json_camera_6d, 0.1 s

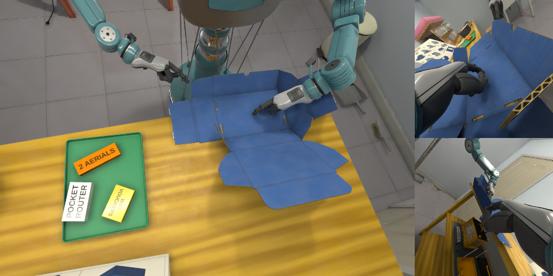R -132 -188 719, 30 56 77, 91 8 -41, 0, tips 33 78 95, 29 110 122, 6 41 64. L 225 -93 723, -19 34 92, 90 -31 30, 0, tips 33 -78 95, 29 -110 121, 6 -40 64. Base. Camera 1449, 12 -32 -94
{"right": {"position": [-0.132, -0.188, 0.719], "rotation": [0.290, -0.826, 0.483, 0.908, 0.079, -0.411], "gripper": 0.000, "thumb": [0.033, 0.078, 0.095], "index": [0.029, 0.110, 0.122], "middle": [0.006, 0.041, 0.064]}, "left": {"position": [0.225, -0.093, 0.723], "rotation": [-0.385, -0.889, 0.249, 0.904, -0.308, 0.298], "gripper": 0.000, "thumb": [0.033, -0.078, 0.095], "index": [0.029, -0.110, 0.121], "middle": [0.006, -0.040, 0.064]}, "base": [0.000, 0.000, 0.000]}

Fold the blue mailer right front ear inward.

{"right": {"position": [-0.111, -0.183, 0.716], "rotation": [0.290, -0.829, 0.478, 0.908, 0.081, -0.411], "gripper": 0.000, "thumb": [0.032, 0.078, 0.095], "index": [0.029, 0.110, 0.122], "middle": [0.006, 0.041, 0.064]}, "left": {"position": [0.226, -0.091, 0.731], "rotation": [-0.388, -0.887, 0.250, 0.909, -0.323, 0.263], "gripper": 0.000, "thumb": [0.033, -0.078, 0.095], "index": [0.027, -0.102, 0.124], "middle": [0.006, -0.040, 0.064]}, "base": [0.000, 0.000, 0.000]}
